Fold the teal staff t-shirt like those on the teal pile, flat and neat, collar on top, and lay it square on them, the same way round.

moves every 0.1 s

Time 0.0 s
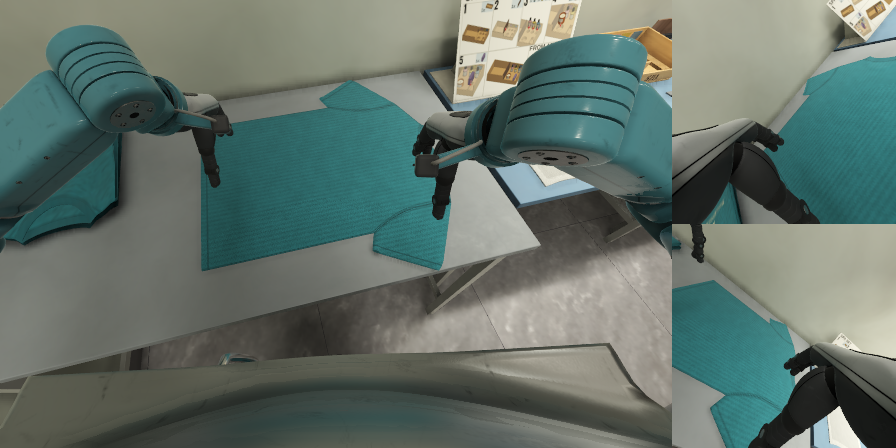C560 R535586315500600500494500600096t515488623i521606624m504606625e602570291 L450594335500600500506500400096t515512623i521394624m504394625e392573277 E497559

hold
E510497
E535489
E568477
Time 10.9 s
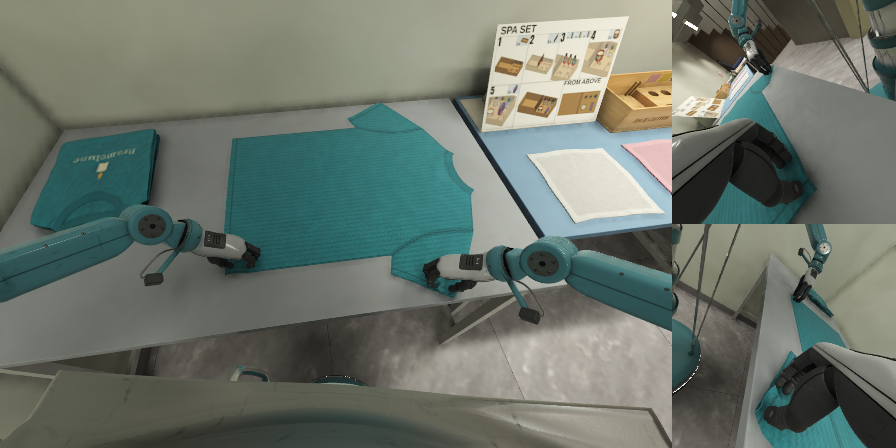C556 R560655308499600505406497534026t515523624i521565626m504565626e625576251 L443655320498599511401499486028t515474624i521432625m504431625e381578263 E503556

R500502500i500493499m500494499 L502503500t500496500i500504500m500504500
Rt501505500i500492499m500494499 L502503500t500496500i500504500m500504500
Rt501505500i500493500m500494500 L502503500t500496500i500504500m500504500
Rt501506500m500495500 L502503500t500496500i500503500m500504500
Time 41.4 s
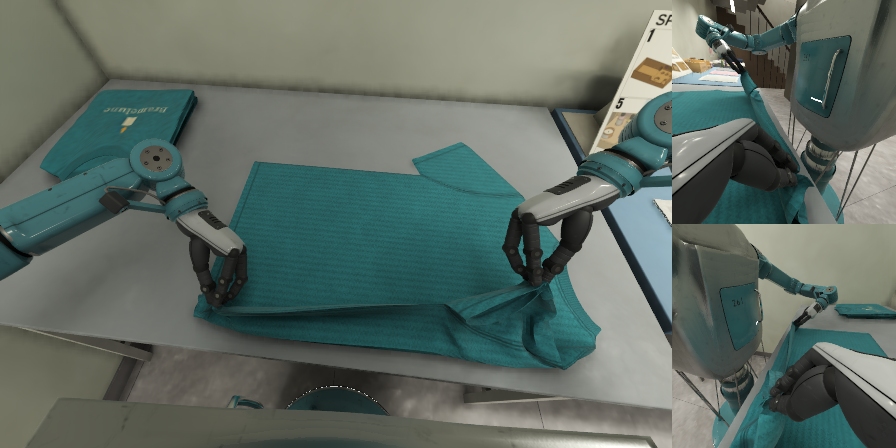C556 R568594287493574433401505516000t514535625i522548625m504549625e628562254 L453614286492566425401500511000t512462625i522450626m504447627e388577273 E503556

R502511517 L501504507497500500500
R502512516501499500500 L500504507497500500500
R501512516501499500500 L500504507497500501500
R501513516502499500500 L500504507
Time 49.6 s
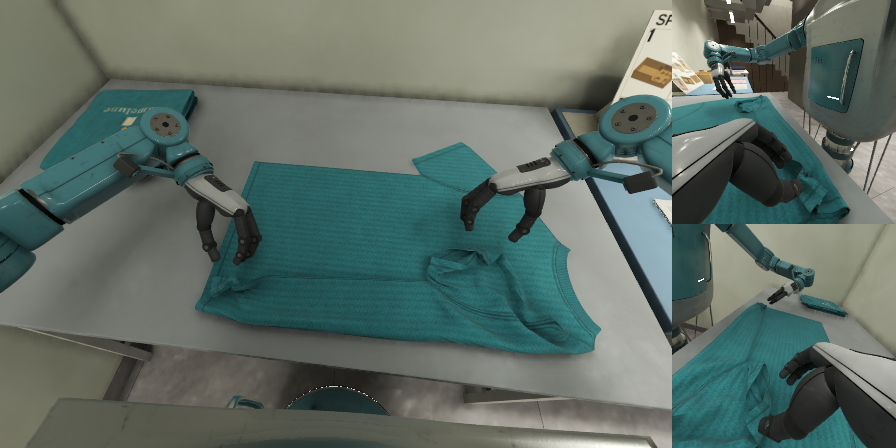C556 R570610315486591461407502536059t515510624i521584625m504584625e622567262 L454612303497573432401506511028t515474624i521432625m505431625e396576282 E503556

R498499482503510501500 L498499487504499496500t502484495i500511497m500507498
R497500481504510501500 L498499487504500495500t500501500i500499500m499500500
R498500480504511500500 L498499487505500495500m500498501
R498500479504511500500 L498499486505499495500i500494502
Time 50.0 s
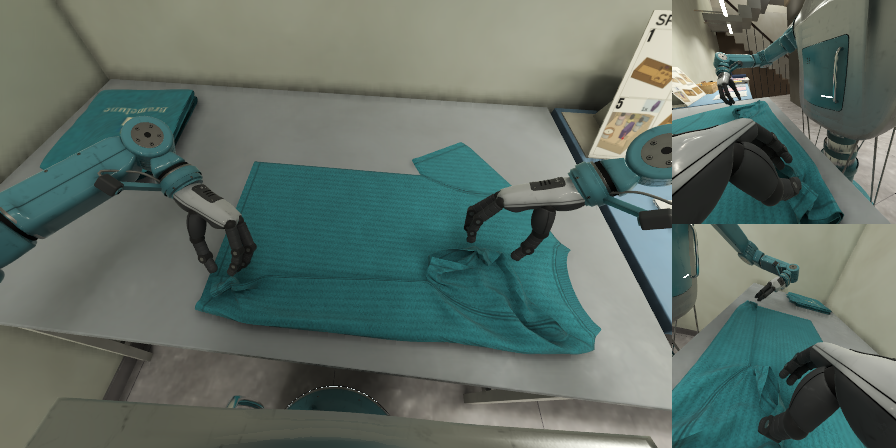C556 R569610308481593467413499549059t515510624i521584625m504584625e629563250 L453612298502577436401511511023t515471623i521434624m504433625e390576276 E503556

R498500480504511501500 L498499486505499495500
R498500480505511501500 L498500486505500496500
R497500479504512501500 L498500486505500497500
R497501478502514501500 L499502485505499499500
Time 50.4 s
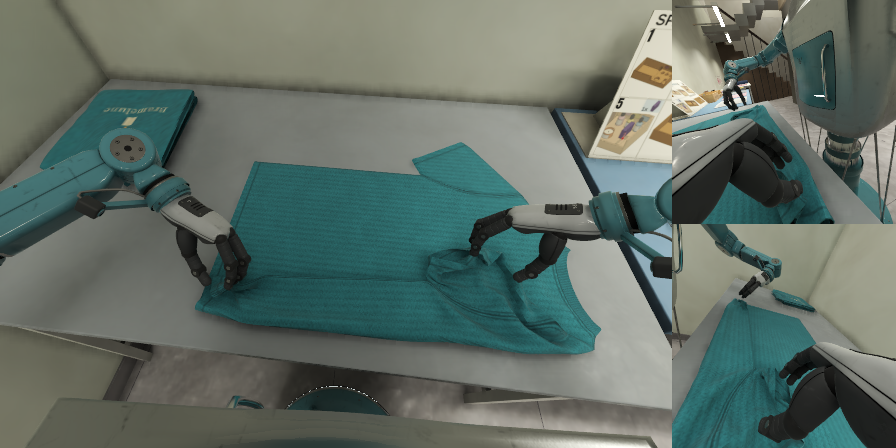C556 R567610300476594477422495562059t515510624i521584625m504584625e634555237 L452612292506582442402516512028t515474624i521432625m504431625e384575269 E503556

R497503477501515501500 L499504485505499500500
R497505477500515501500 L499505486505499500500
R497507478499515501500 L499506488504499500500
R497508481499515501500 L499507491504499500500
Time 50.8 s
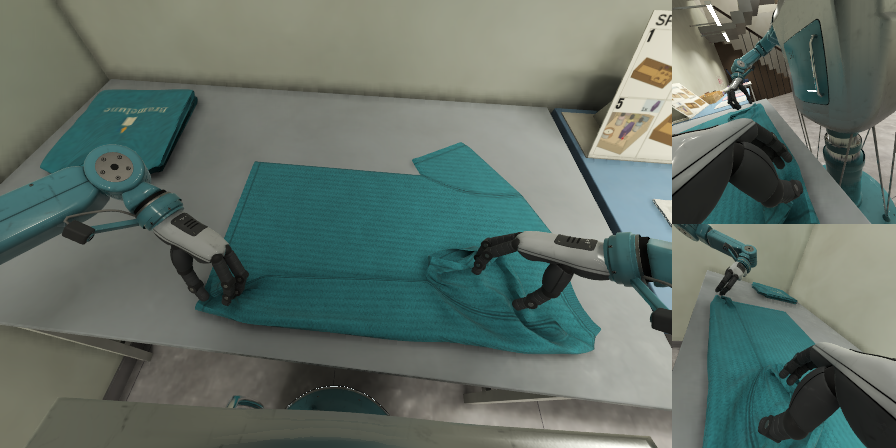C556 R566613289470594484440494580059t515510624i521584625m504584625e636544227 L452615286507586449402515511028t515475624i521432625m504431625e380573264 E503556

R498509484500515501500 L499507494504500500500
R499509490500512500500 L500507497
R499508495500508500500 L500507499
R500509498500504501500 L500507500
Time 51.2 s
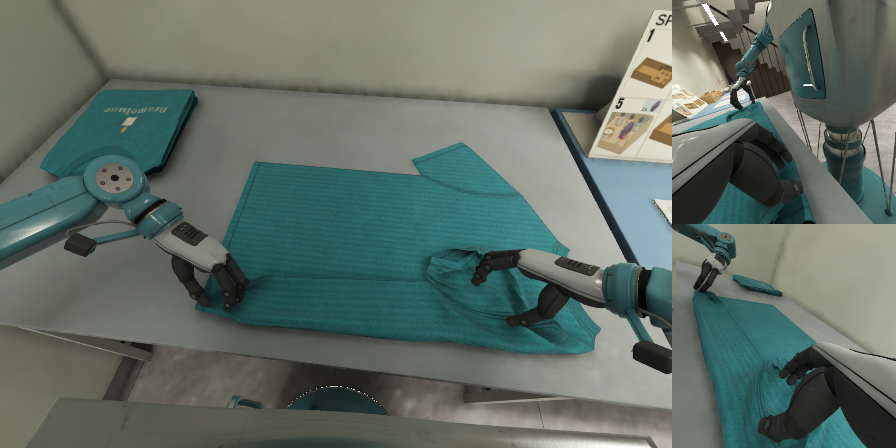C556 R565616286467594489452494588059t515510624i521584625m504584625e636539224 L452617285507587452402515512028t515475624i521432625m504431625e379573262 E503556

R501510499 L500507500
R502510500 L500507500
R502510500 L500507500e500499501
R501510500 L500506499
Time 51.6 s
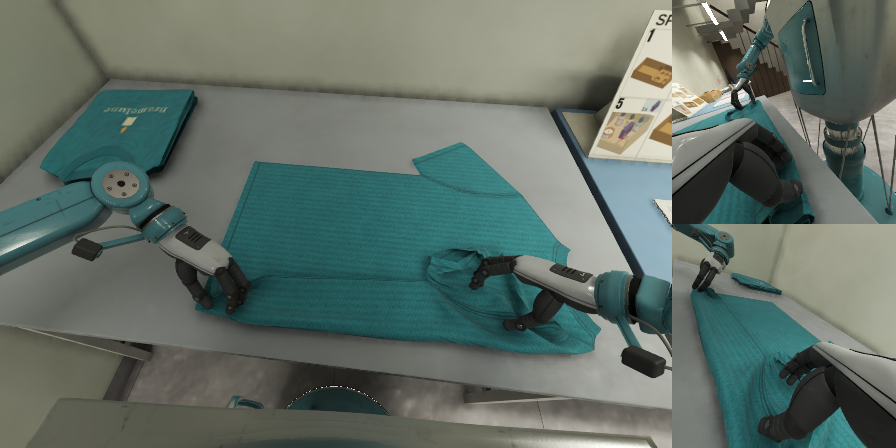C556 R566620285466594489453493588059t515510624i521584625m504584625e636541224 L452620285507587452402515512028t515475624i521432625m504431625e379574262 E503556

R502509500 L500505500
R503505501 L500503502
R504502501 L500502504
R505500502 L500501506
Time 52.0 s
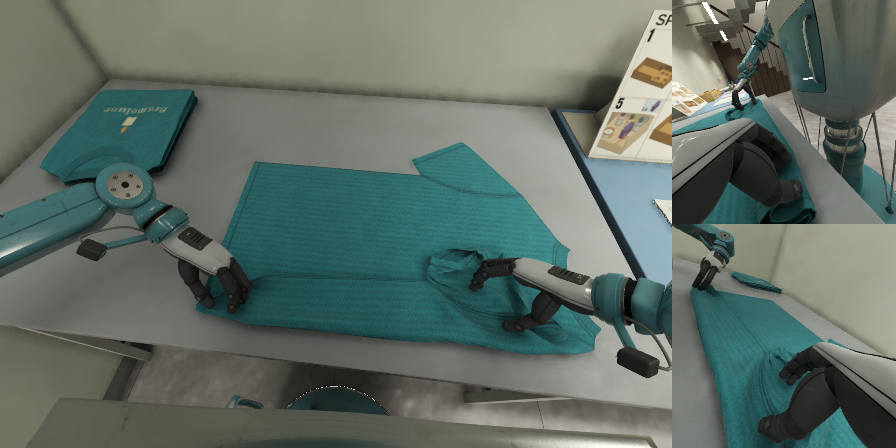C556 R567622286466593489453493588059t515510624i521584625m504584625e636542225 L452622286507587451402515512028t515475624i521432625m504431625e379574262 E503556

R507500502 L501500506
R507500503 L501500507
R507500503 L500500508
R508500503 L500500508
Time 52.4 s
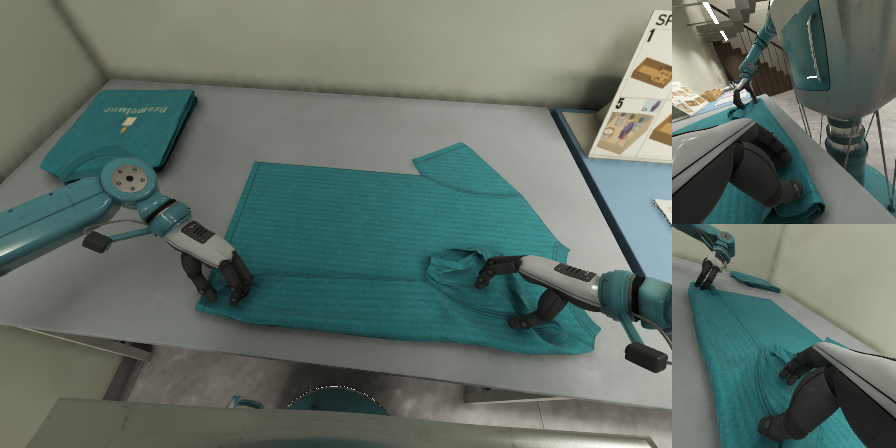C556 R570622287466594489453493588059t515510624i521584625m504584625e636541224 L452622289507587452402515512028t515475624i521432625m504431625e381575264 E503556

R509500503 L500500508
R509500503 L501501509
R509500503 L501501510
R509501503 L500501510
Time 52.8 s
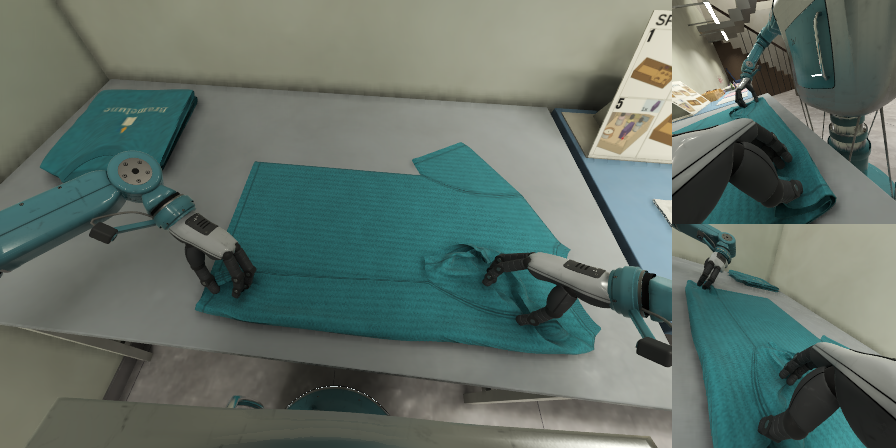C556 R574622288466594489453493588059t515510624i521584625m504584625e636540224 L452622293507587452402515512028t515475624i521432625m504431625e383576266 E503556

R510501503 L500500510
R511501503 L501500510
R511500504 L500500511
R511500504 L500501511
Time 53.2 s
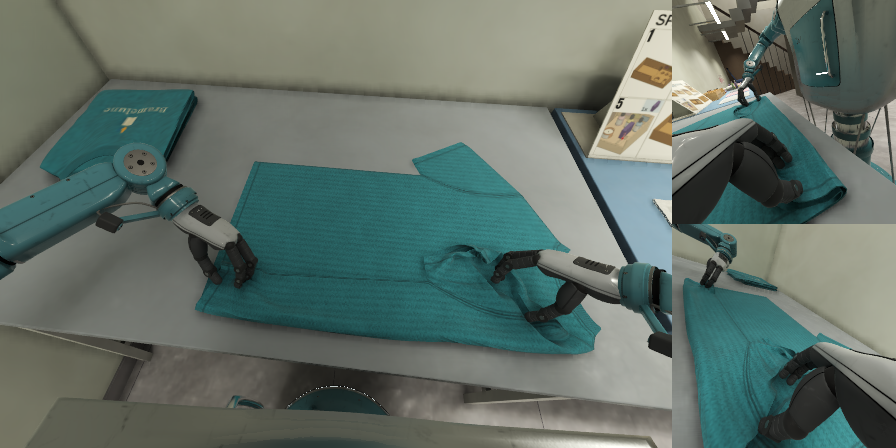C556 R578623290466593489453493588059t515510624i521584625m504584625e636540223 L452622297507587452402515512028t515475624i521432625m504431625e385577269 E503556

R511500504 L500501512
R512501504 L500501512
R512500504 L501500512
R512500504 L500500512
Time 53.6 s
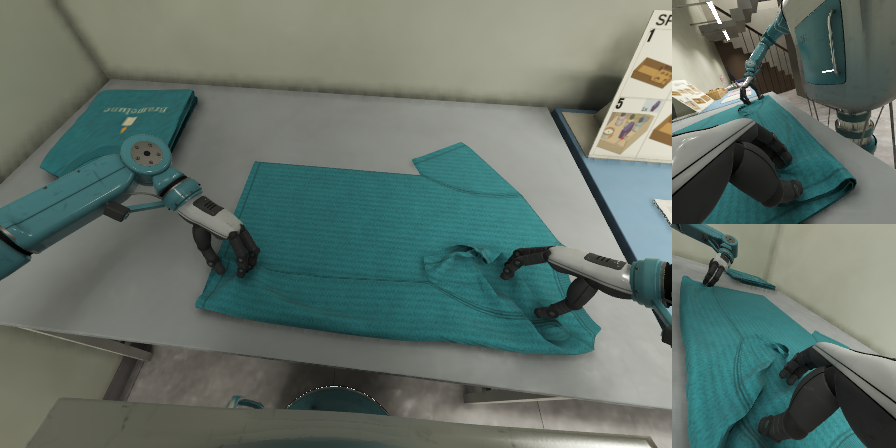C556 R582623291466593489453493588059t515510624i521584625m504584625e636539223 L452623302507587451402515512028t515475624i521432625m505431625e388578272 E503556

R512500505 L500501512
R513501505 L500501513
R513501504 L500501513
R512500504 L500500512
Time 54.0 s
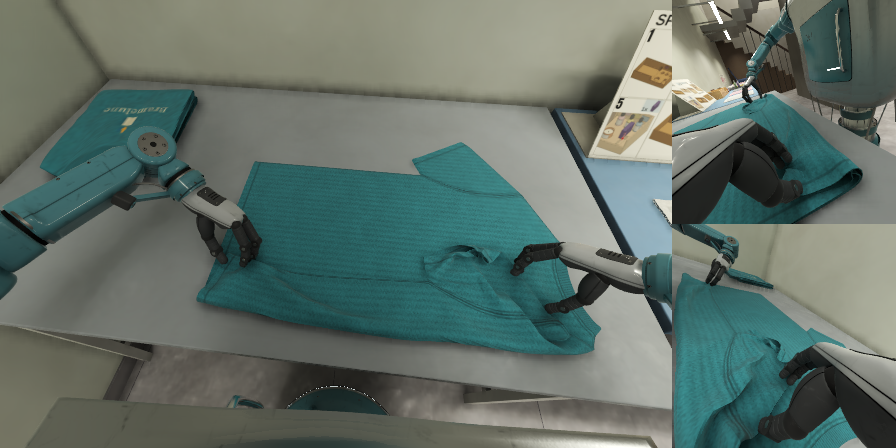C556 R588623293466593489453493588059t515510624i521584625m504584625e636540223 L452623308507587451402515512028t515475624i521432625m505431625e391578276 E503556

R512500504 L500500512
R511500504 L500501512
R511501504 L500501512
R510501504 L500500511
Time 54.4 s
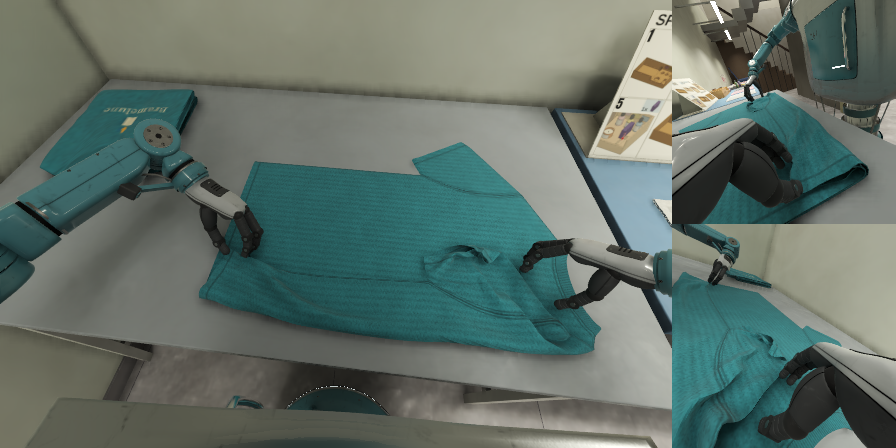C556 R593623295466593489453493588059t515510624i521584625m504584625e636540223 L452623313507587451402515512028t515475624i521432625m505431625e395579279 E503556

R509500504 L500500510
R509499504 L500500509
R508497503 L500498509
R507494502 L500496509
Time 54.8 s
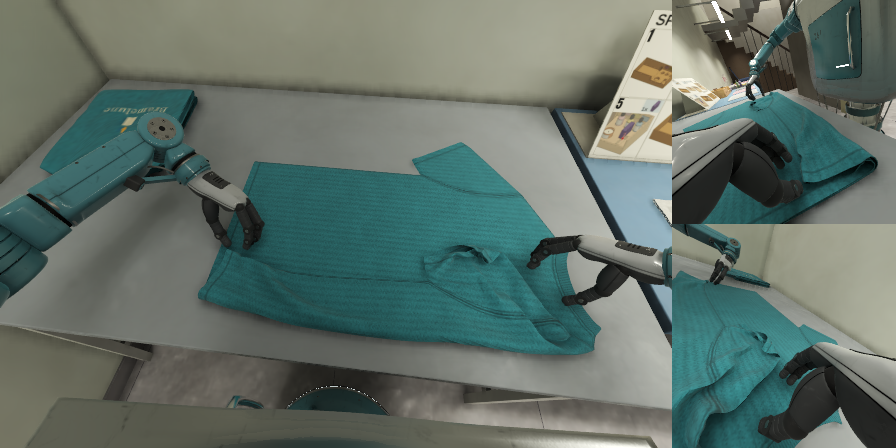C556 R596623296466593489453493588059t515510624i521584625m504584625e636541223 L452623316507587451402515512028t515475624i521432625m505431625e397578282 E503556

R506490502 L500494508
R506488502 L500492507
R505488502 L500490506
R505488502 L500491506
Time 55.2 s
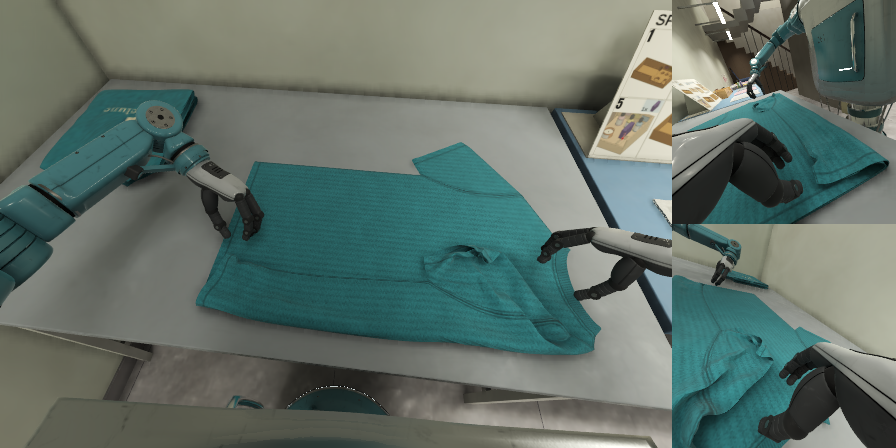C556 R599617297466594489453493588059t515510624i521584625m504584625e636539222 L452619320507587452402515512028t515475624i521432625m505431625e399577284 E503556

R504489502 L500493505
R502493501 L501496503
hold
L500500500
hold
R500500499t500504500i500497500m500497500 Lt500503500i500497500m500498500
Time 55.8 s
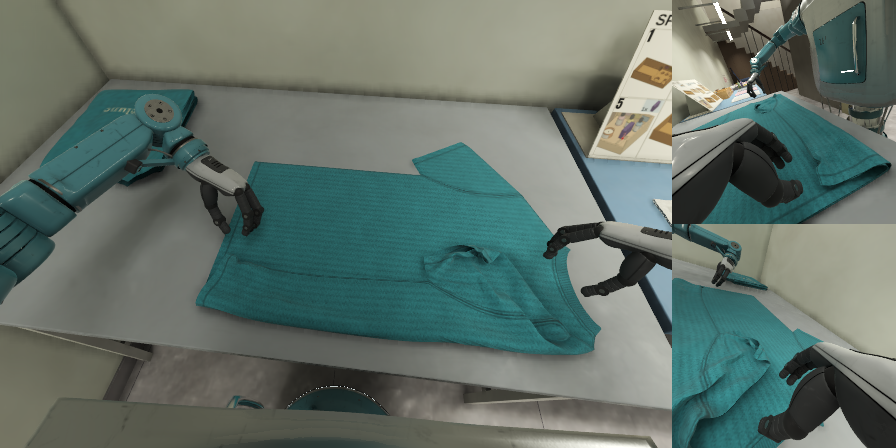C556 R600615298466594489453493588059t515510624i521584625m504584625e636537221 L452618321507587452402515512028t515475624i521432625m505431625e400576285 E503556

R497498496500498499500t500507500i500495500m500495500 L500499503502500501500t500504500i500496500m500497500
R495496493500494499500t500506500i500495500m500495500 L501497506503499501500
R493495490501492499500t500501500i500499500m500499500 L501496507504499501500
R491494488501491499500t500509499i500494499m500497499 L501496508504500501500
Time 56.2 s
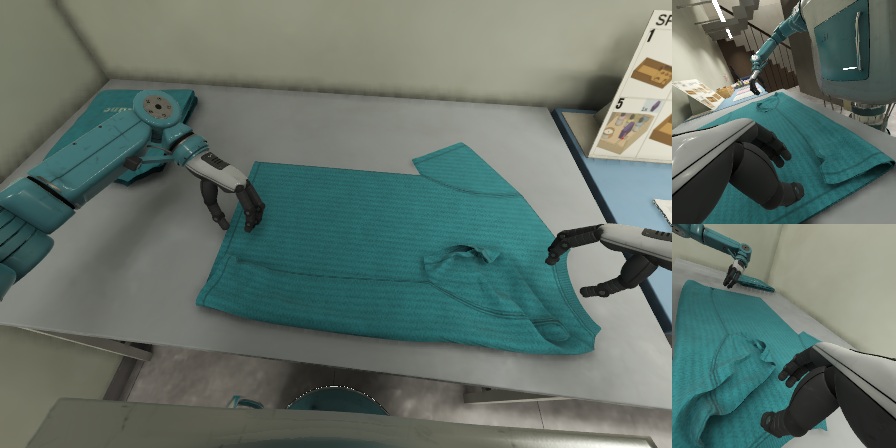C556 R598614295468594487447494585049t515515624i521579625m504580625e636536221 L453617323507589455401513511035t515478624i521428625m504429625e400575286 E503556

R490494487501490499500t500501500i500498500m500498500 L501495509504500501500
R490495487501488499500t500508499i500494499m500496499 L501495510504500501500e501493504
R489495486501487499500t500497500i500501500m500499500 L501496510505499501500e500493504
R488496485501487499500 L501496511506499501500
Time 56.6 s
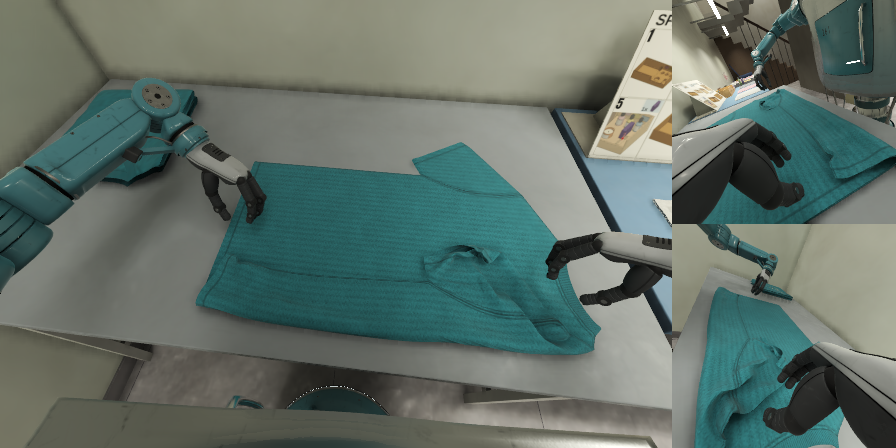C556 R594611289472595484434493575040t515521624i521575625m504576625e636534219 L453615327505592461401511512035t515478624i521428625m504428625e400573287 E503556

R488497484501487499500 L501496511506500501500
R488498484501486499500 L502496512506500501500
R487499483500485500500 L502496513506499501500
R486500483499485500500 L502496513506499502500
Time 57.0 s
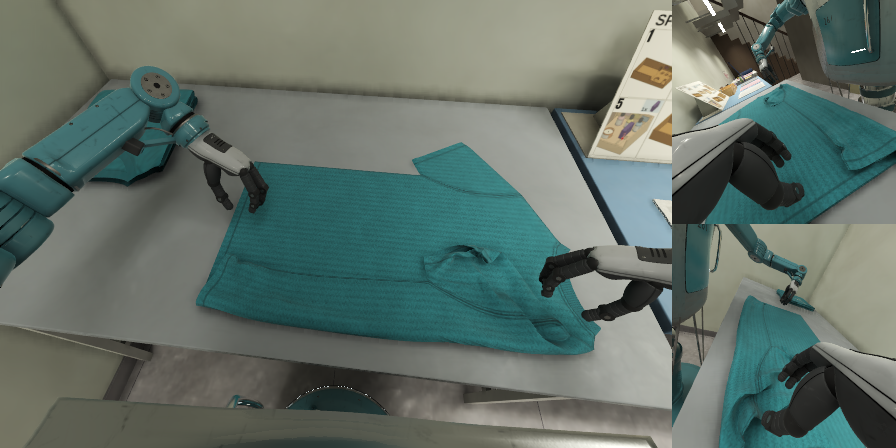C556 R589611282477595480420493560045t515517624i521577625m504577625e636534219 L454614332504595469401508512035t515478624i521428625m504428625e401571289 E503556

R485502482499485501500 L502496513506500502500
R484505481498484501500 L502497513507500502500
R485507483498484501500 L502497513507499501500
R487508486498485501500 L502497514507499501500
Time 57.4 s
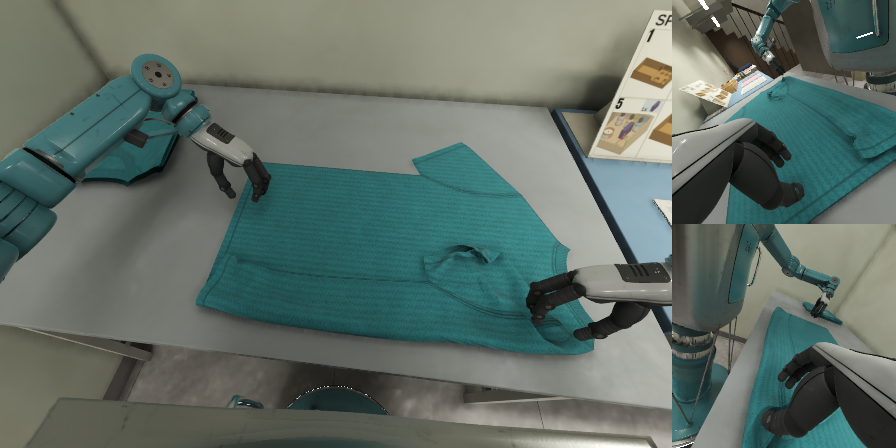C556 R583612275481595474410493542045t515517624i521577625m504577625e636537221 L454612338502597477401505512035t515478624i521428625m504428625e403570291 E503556

R491508492498488501500 L502498514507499501500
R495508496498492501500 L502498515507499502500
R498509499499496501500 L502499515507500502500
R499510500 L502499515507500502500
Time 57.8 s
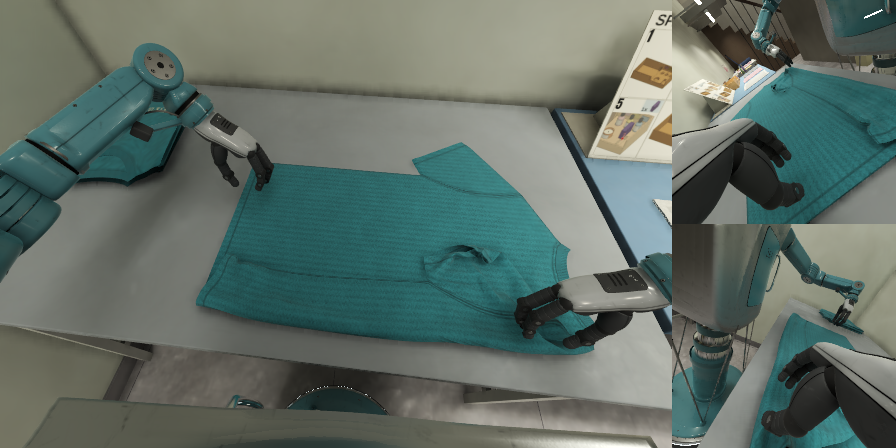C556 R580615272484594469404493528045t515517624i521577625m504577625e636542225 L455611344500599486401502511035t515478624i521428625m504428625e405568292 E503556

R499511501 L502500514507500500500
R500511501 L501500515507499499500
R500510501 L501501515507499498500
R500508501 L502501515507500498500
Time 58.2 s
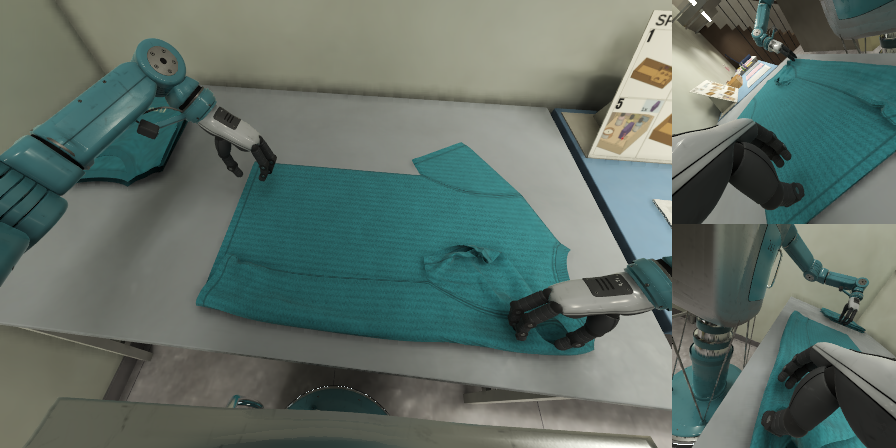C556 R580620272484594469404493528045t515517624i521577625m504577625e636544226 L456611351500600496401501510035t515478624i521428625m504428625e406568293 E503556

R499505504 L502501514507500498500
R499502506 L501501514507500498500
R499500508 L501502514506500499500
R499500508 L501503514506500499500
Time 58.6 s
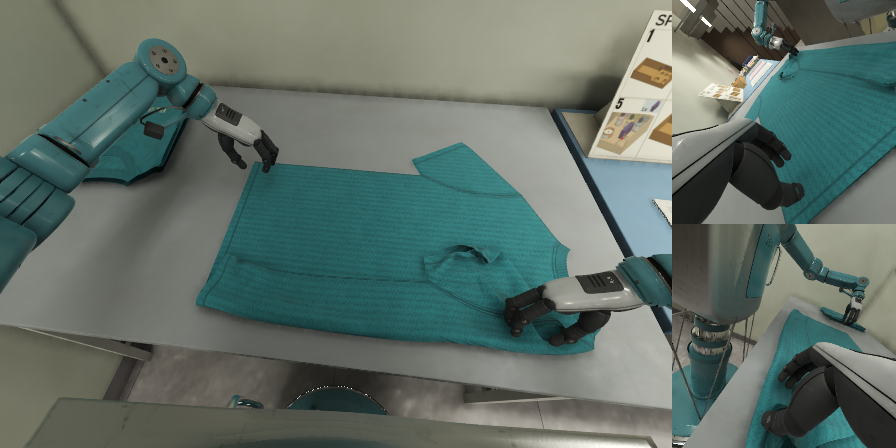C556 R580621274484594469404493528045t515517624i521577625m504577625e636547228 L456612358503600507401502511035t515478624i521428625m504428625e408568295 E503556

R499501509 L502503514506500498500
R499501509 L501503514506499498500
R498501510 L501503513506499499500
R498501511 L501503512506500499500
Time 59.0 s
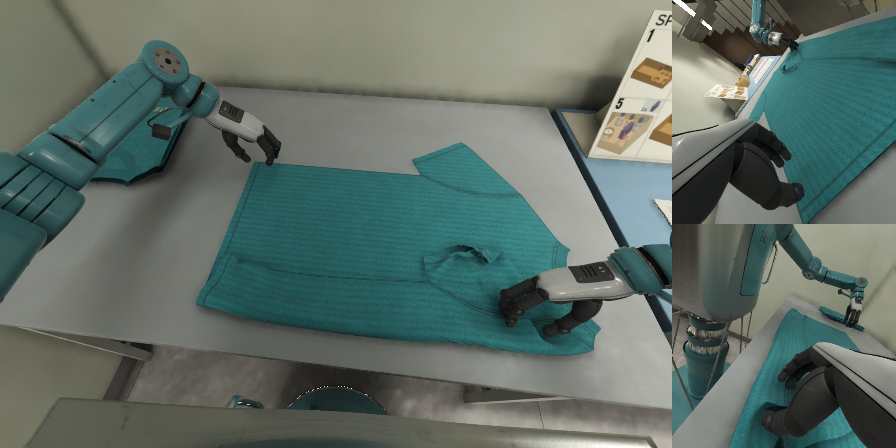C556 R579622277484594469404493528045t515517624i521577625m504577625e636550230 L457613364505599515401503510035t515478624i521428625m504428625e411568295 E503556

R497501511 L502503512506500499500
R497500511 L501504512505500499500
R497500512 L501504511505500499500
R497501512 L501503510505500498500
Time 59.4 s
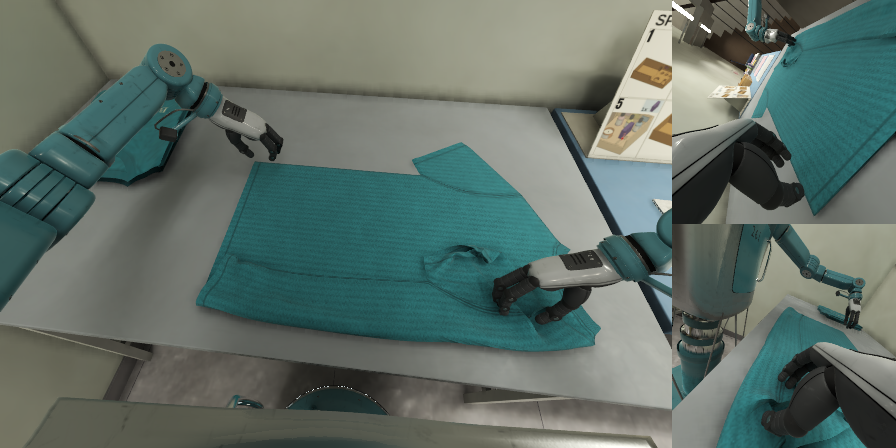C556 R578622283484594469404493528045t515517624i521577625m504577625e635553234 L457615369507597523401504511035t515478624i521428625m504428625e413569296 E503556

R497501513 L501504509504500499500
R497501514 L501504509504500499500
R496500514 L501503508504500499500
R496500514 L501502507503500499500
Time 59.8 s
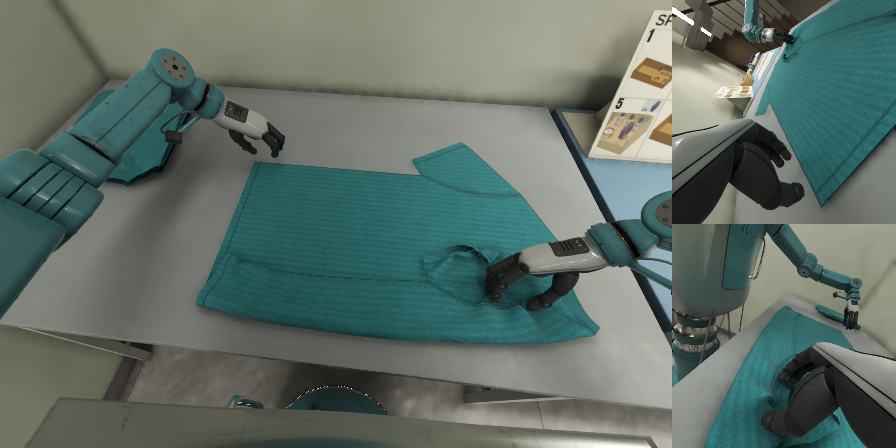C556 R576622289484594469404493528045t515517624i521577625m504577625e634558238 L458616373508595529401505511035t515478624i521428625m504428625e415569297 E503556

R496501514
R495501514e496506513
R494501515 L500501500
R494500515
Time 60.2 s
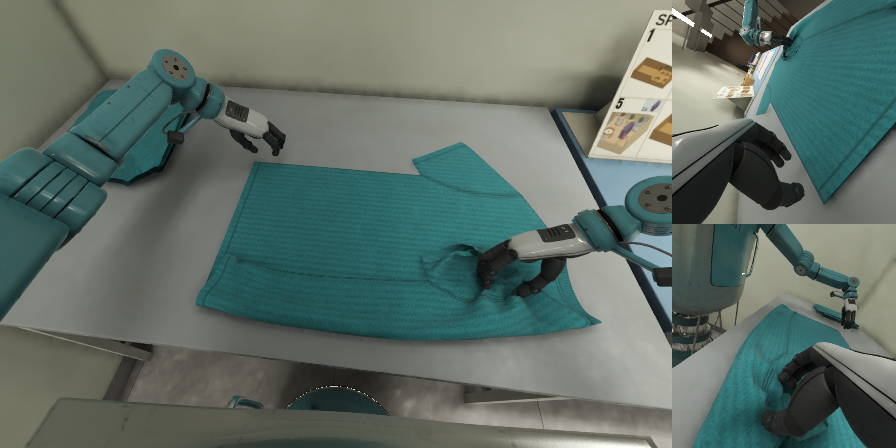C556 R574623295484594469404493528045t516516624i521577625m504577625e632561243 L458616374509595530401506511035t515478624i521428625m504428625e416569297 E503556

R494501515
R494500515t499500501
R495500516
R495500516
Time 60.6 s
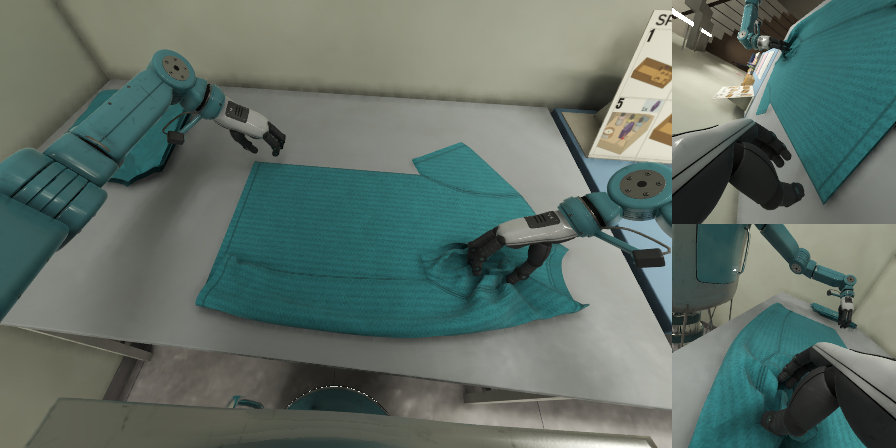C556 R572623301484594469404493528046t515516625i521577625m504577625e629564248 L458616374509595530401506511035t515478624i521428625m504428625e416569297 E503556

R496501516
R498501516
R499501516502500499500
R499500516
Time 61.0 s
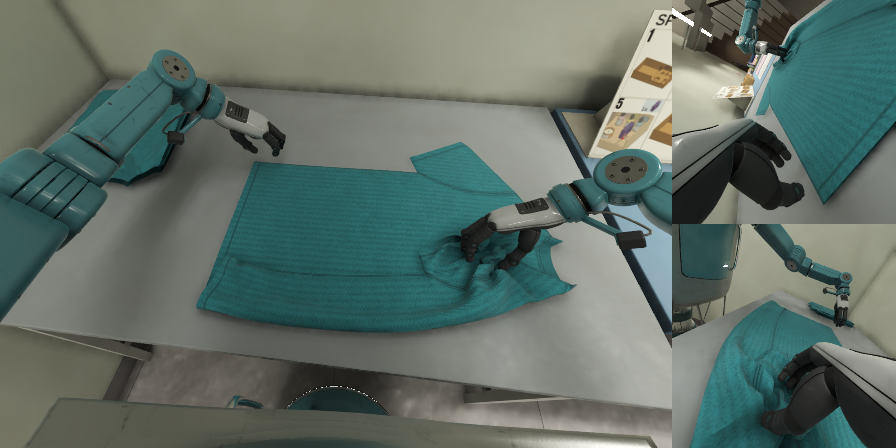C556 R571623308484594470404493528046t515516625i521577625m504577625e626567254 L458616374509595530401506511035t515478624i521428625m504428625e416569297 E503556

R499500516502500499500t499500499
R499501517502500499500
R499501517502500499500
R500501516
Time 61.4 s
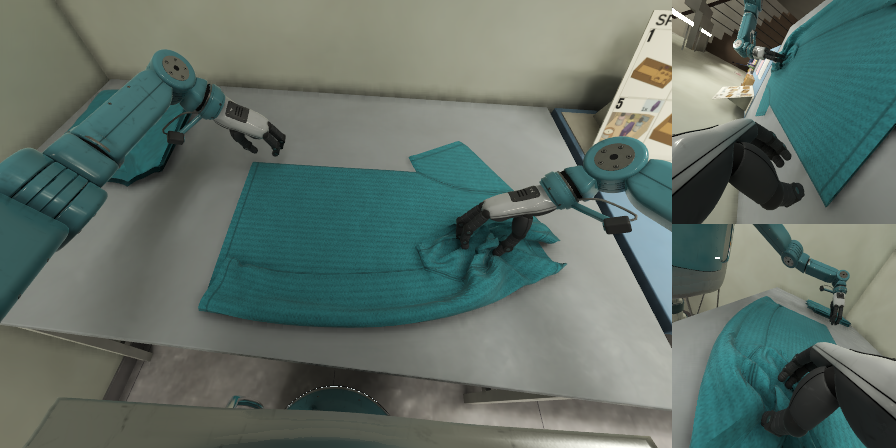C556 R570623314485595472404493528045t515516624i521577625m504577625e623568259 L458616374509595530401506511035t515478624i521428625m504428625e416569297 E503556

R500501516502500499500
R500501516
R501500515502500499500
R501500515
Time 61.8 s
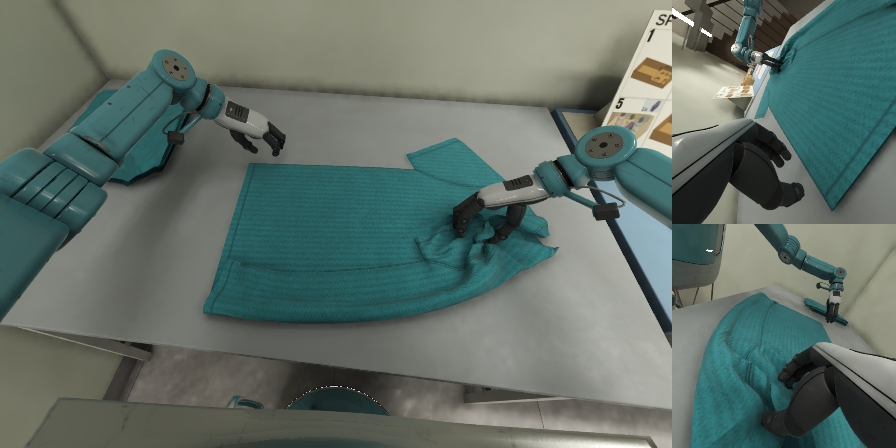C556 R571623322487596474404494528046t515516624i521577625m504577625e620570263 L458616374509595530401506511035t515478624i521428625m504428625e416569297 E503556

R500500515502501499500
R500501514502501499500e494498510
R501500514503501499500t499501501
R502499513504501498500
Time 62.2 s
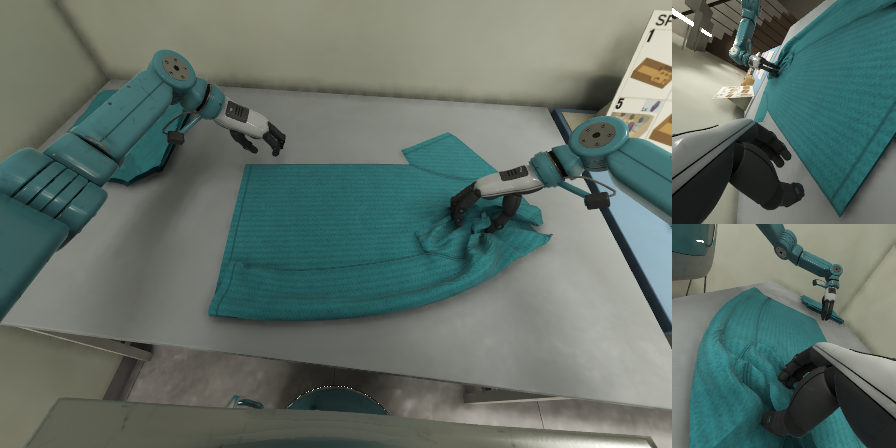C556 R571623328487597477404494528046t515516624i521577625m504577625e617569267 L458617375509595530401506511035t515478624i521428625m504428625e416569297 E503556

R501497512505501498500
R501493512505501498500
R501491511505501497500
R500490510505502497500
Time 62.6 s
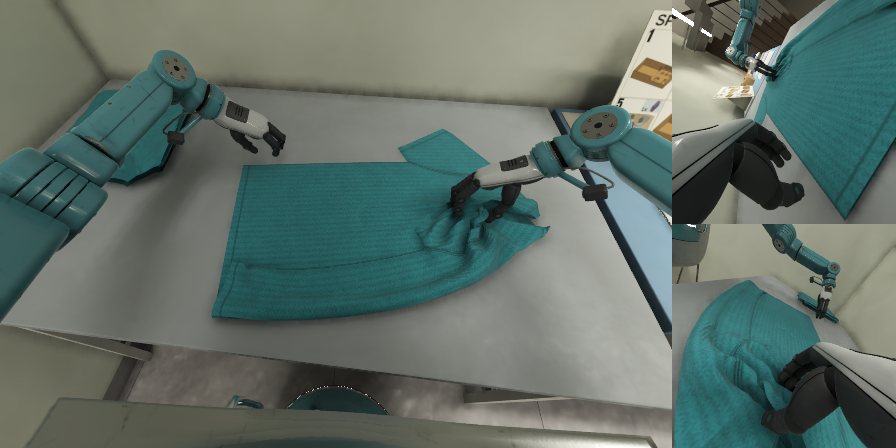C556 R571621333491598484405496530045t515517625i521577625m504577625e617568269 L458617374509595530401506511035t515478624i521428625m504428625e416569297 E503556

R500490509505502498500t500499499
R501490509505501498500
R501491508504501498500
R501492507503501498500
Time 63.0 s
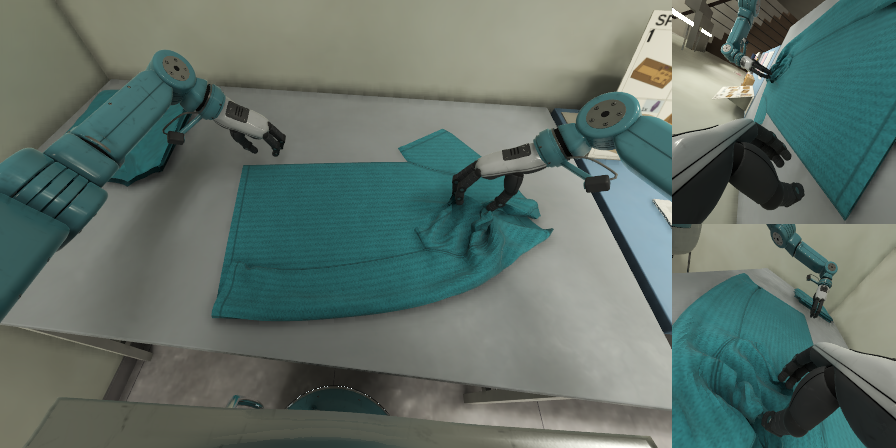C556 R572617337493599491405497531046t515516624i521577625m504577625e617566269 L458617374509595530401506511035t515478624i521428625m504428625e416569297 E503556

R500495504
hold
R500500500
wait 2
R497500501500499500500t501497500i500503500m500504500
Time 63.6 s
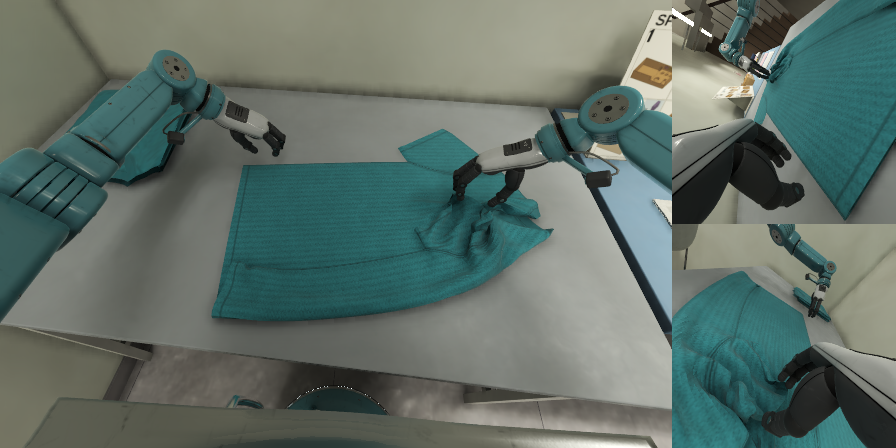C556 R572616338494600492405497532046t515516624i521577625m504577625e617566269 L458617374509595530401506511035t515478624i521428625m504428625e416569297 E503556

R495500502499498501500
R493500503498498501500
R492499504498497501500
R492499504498497501500
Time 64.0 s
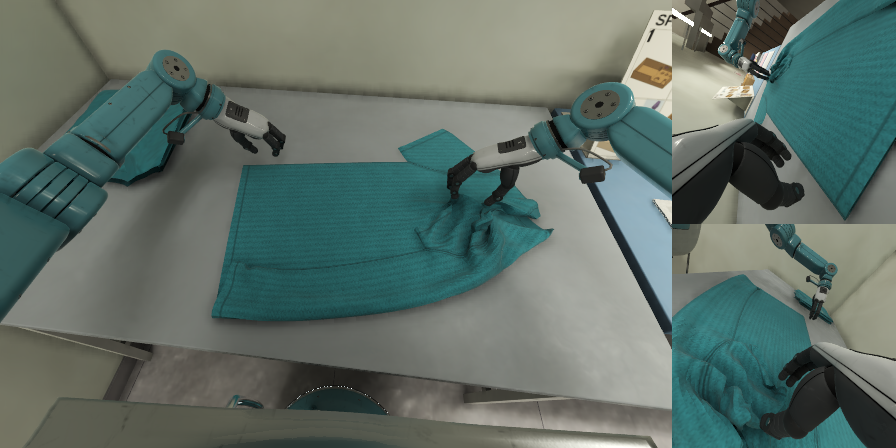C556 R570616339494599490404497529052t515513624i521580625m504581625e615566272 L458617374509595530401506511035t515478624i521428625m504428625e416569297 E503556

R492500503498496501500
R493500503497496501500
R494500503497496501500
R496501502498497501500
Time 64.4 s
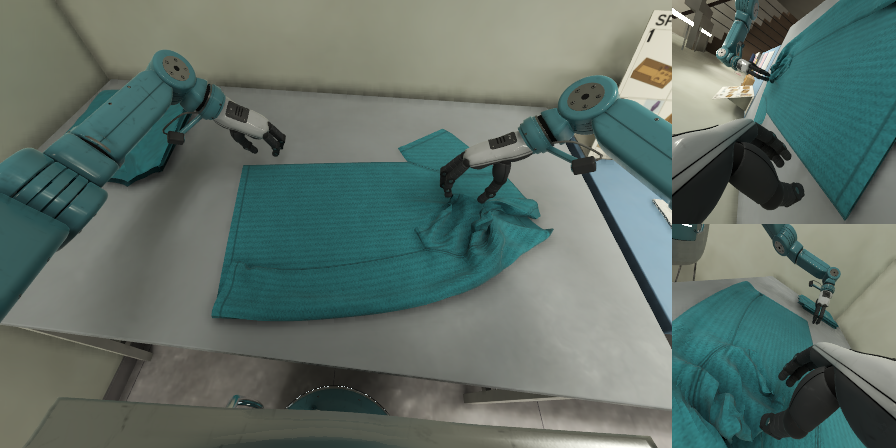C556 R566615340493599486403496524052t515513624i521580625m504581625e611567277 L458617374509595530401506511035t515478624i521428625m504428625e416569297 E503556

R499502501499498501500
R500503501
R499505500
R499508500
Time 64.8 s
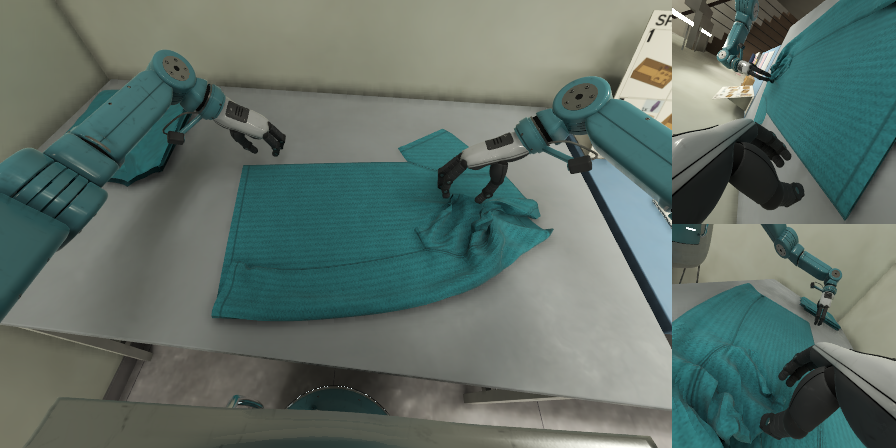C556 R566617341492599485402495522052t515513624i521580625m504581625e609567278 L458617374509595530401506511035t515478624i521428625m504428625e416569297 E503556

R500510500
R500510500
R500510500
R500509500
